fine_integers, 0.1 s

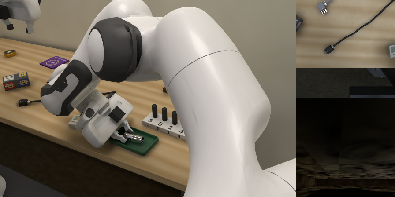R 412 111 20, 7 -76 -64, 100 9 0, 21. L 447 515 304, 0 0 -100, 0 -100 0, 80. Camera -190 -359 626, 72 45 -53, 50 -87 -7
41247,11068,2043,16171,17627,-7554,2125,44668,51481,30382,31416,12,0,8000

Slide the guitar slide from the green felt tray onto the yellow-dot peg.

41340,11015,2858,16287,17697,-7378,0,44671,51480,30381,31416,12,-1,8000
